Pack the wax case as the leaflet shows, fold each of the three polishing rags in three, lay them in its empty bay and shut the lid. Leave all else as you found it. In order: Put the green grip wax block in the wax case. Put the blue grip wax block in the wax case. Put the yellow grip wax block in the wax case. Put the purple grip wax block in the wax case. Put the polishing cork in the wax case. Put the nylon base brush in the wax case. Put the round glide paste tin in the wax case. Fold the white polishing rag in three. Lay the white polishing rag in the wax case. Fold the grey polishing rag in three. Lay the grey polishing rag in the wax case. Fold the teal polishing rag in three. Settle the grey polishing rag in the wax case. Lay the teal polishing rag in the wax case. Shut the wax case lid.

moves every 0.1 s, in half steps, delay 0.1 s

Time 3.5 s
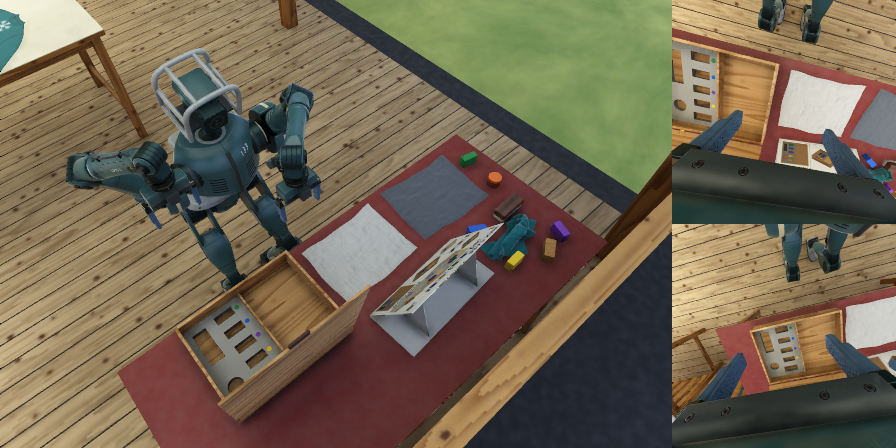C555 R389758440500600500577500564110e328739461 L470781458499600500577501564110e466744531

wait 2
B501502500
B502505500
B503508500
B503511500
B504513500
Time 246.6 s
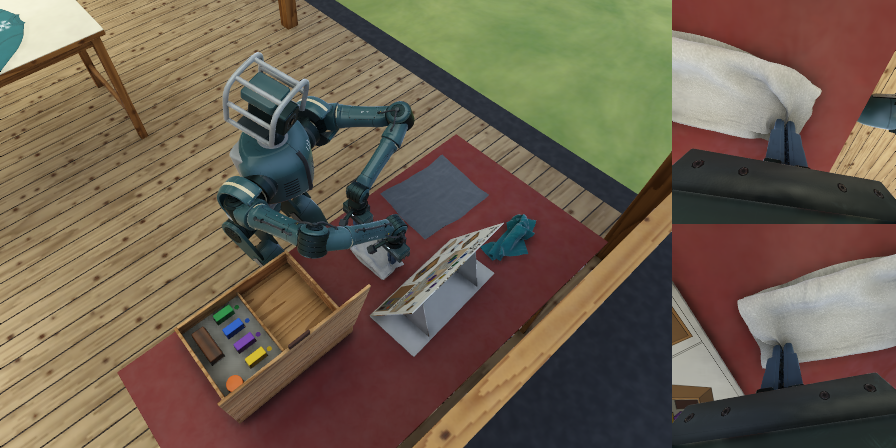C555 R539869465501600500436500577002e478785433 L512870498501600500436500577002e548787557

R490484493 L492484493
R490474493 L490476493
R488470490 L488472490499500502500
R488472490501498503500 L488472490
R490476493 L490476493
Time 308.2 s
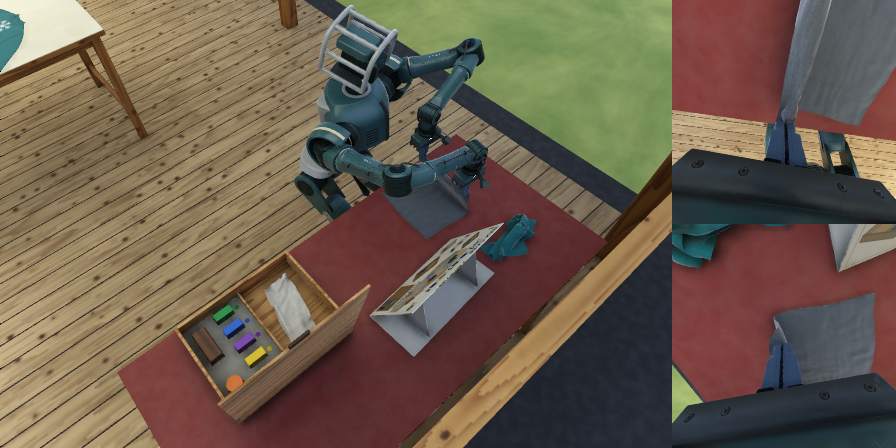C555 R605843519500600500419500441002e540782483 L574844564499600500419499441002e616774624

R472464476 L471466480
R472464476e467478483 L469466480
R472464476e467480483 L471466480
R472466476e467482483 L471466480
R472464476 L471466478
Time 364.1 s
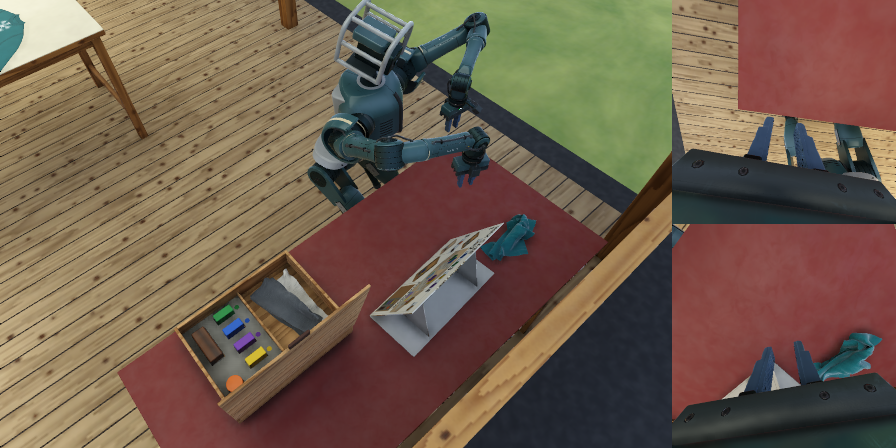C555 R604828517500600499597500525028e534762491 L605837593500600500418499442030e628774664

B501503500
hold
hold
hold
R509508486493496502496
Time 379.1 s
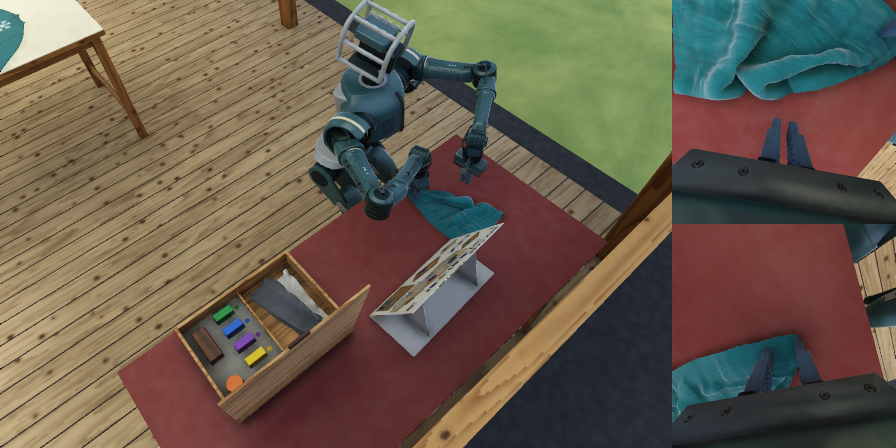C555 R565868537500600500459500591029e527798474 L614857540500600500423500563010e629792613

R501500496500510500500 L496526474500476500500
R501500498500508500500 L493532477500482500497
R501500498500506500500 L492532479498486499500
R503500499500506500500 L493528481498488499500
R503500499500506500500 L496520486500492500500
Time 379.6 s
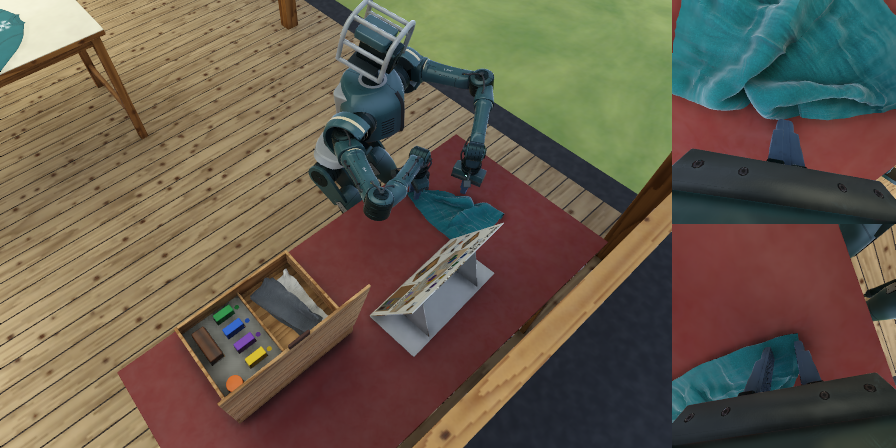C555 R565868537500600500465500594029e526798474 L613864535500600500413500550000e627795607

L496512492500496500500
L499506497
hold
hold
hold
R500502500 L500506500
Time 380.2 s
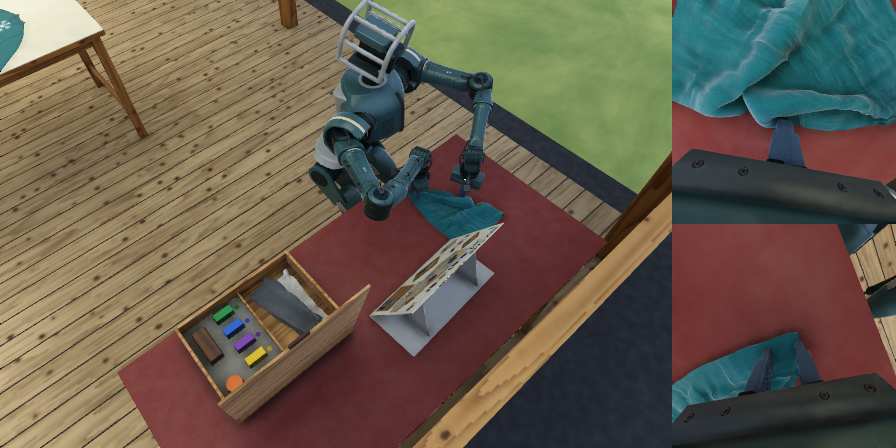C555 R566868536500600500467500595029e526798474 L612867533500600500412500548000e626797605

R498508499 L501520498
R498512499 L501524498
R500510500 L500516500
R500506500 L500506500
R500506500 L500504500
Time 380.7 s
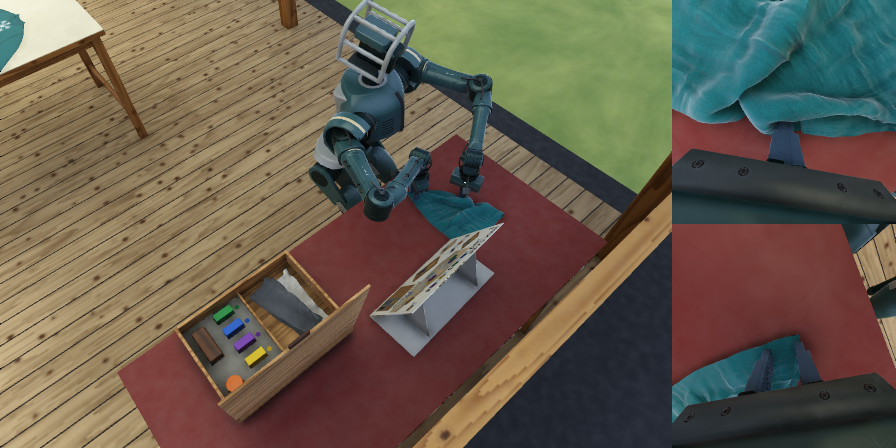C555 R565869536500600500467500594029e526799474 L612870533500600500412500548000e626799605

L500506500
L500506500
L500508500
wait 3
R501504498500500500494
hold
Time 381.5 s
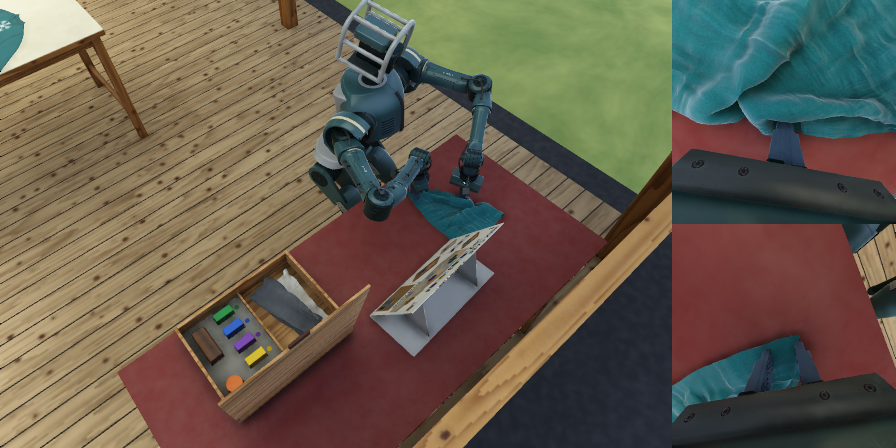C555 R565870536500600500467500594029e526799474 L612871533500600500412500548000e626799605

R501504496500500500496
R502506494
R502506494500500500496
R502504494
R502504494500500500495
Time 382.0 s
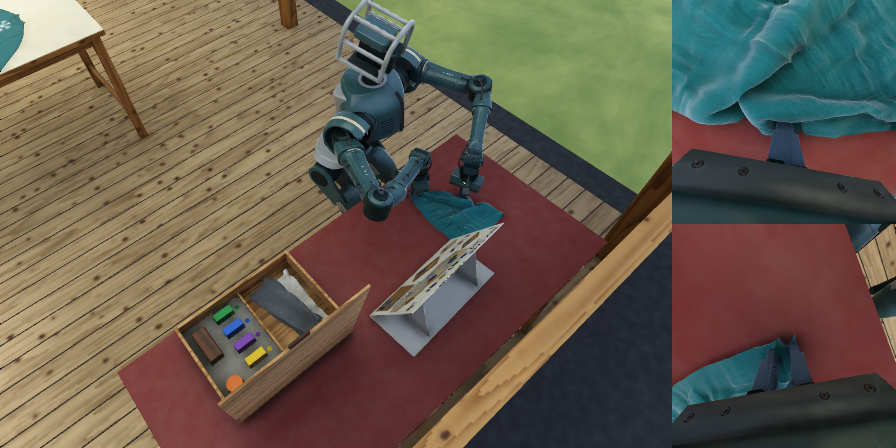C555 R566870536500600499467501594016e526799474 L612871533500600500412500548000e626799605

hold
R502506494500500500497
hold
R502504494500500500497
R502506494
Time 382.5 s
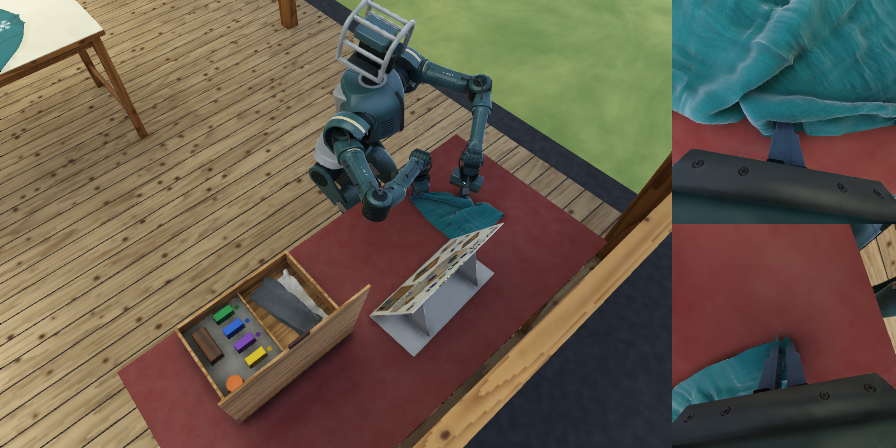C555 R566869535500600499467501595008e525799474 L612871533500600500412500548000e626799605

R502506494500500500497
R502504494
R502506494
hold
hold
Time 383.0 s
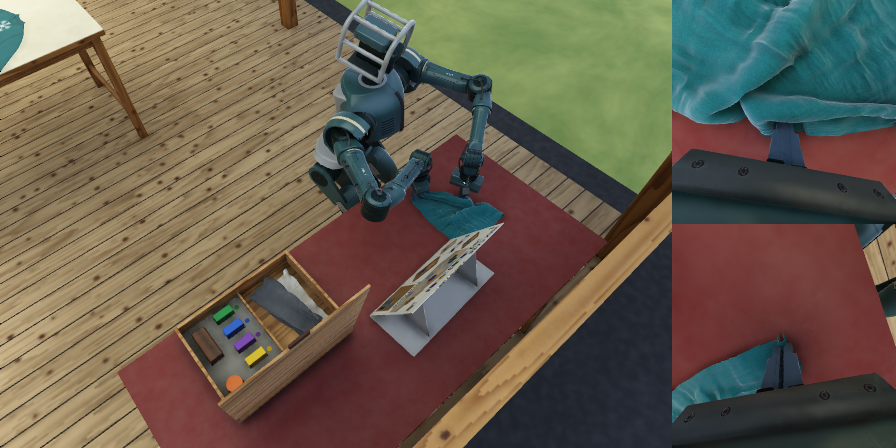C555 R566869534500600499467501595002e524799473 L612871533500600500412500548000e626799605

R501504498
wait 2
L500506506
L501506517
L503506530
L506506540
L506504548
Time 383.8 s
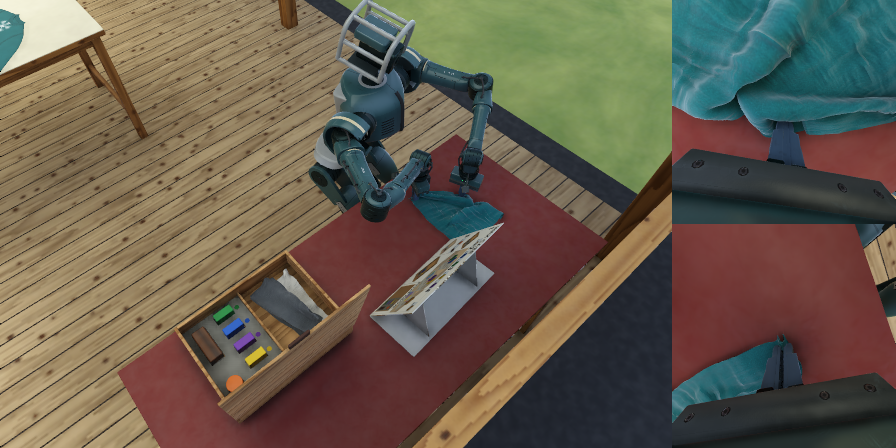C555 R566869534500600500467501594002e524799473 L612871536500600499412500548000e628799607

L507504552
L504506554
L502504555
L499504556502498501500
L498504554
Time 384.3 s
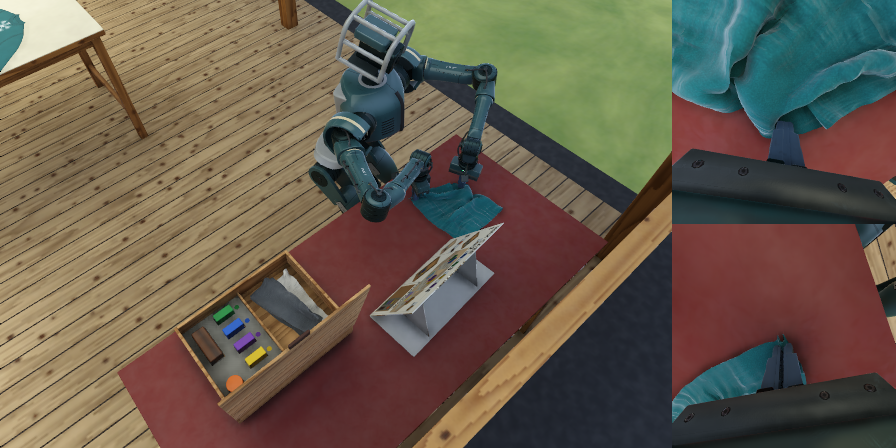C555 R566869534500600500467501594002e524799473 L613871550500600499412500548000e634797621

L496504551
L495504549
L493504544
L491506535
L494504527
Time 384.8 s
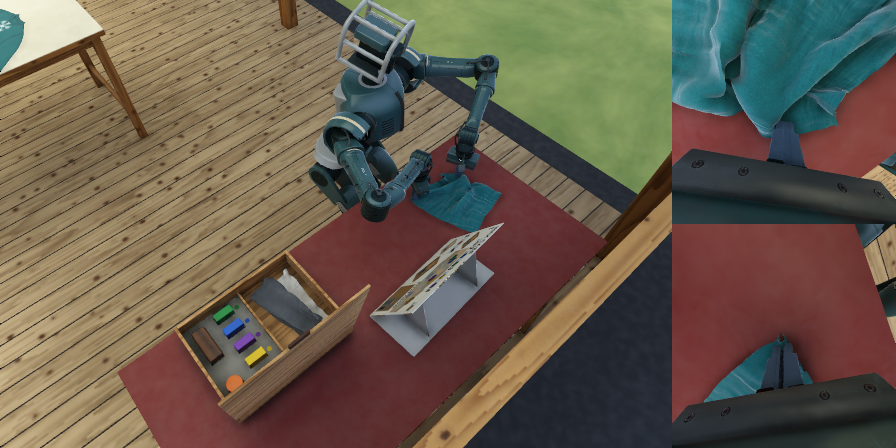C555 R566869534500600499467501595002e524799473 L612871561500600499412500547000e636796630

L495504522
L496504513
hold
hold
hold
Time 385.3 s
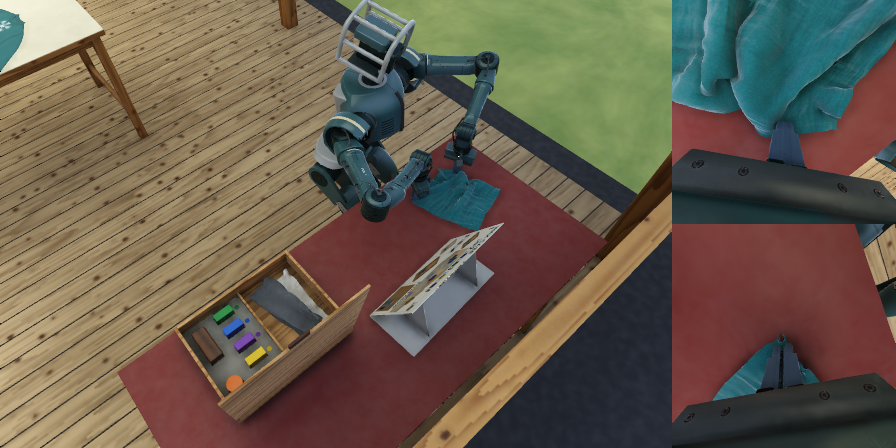C555 R566869534500600499467501595002e524799473 L611871565500600500412500547000e636796633

L499498502500498500500
L497492501
L497484501502494501500
L495480503502492501506
L493480502501488498500
L489484503500486500509
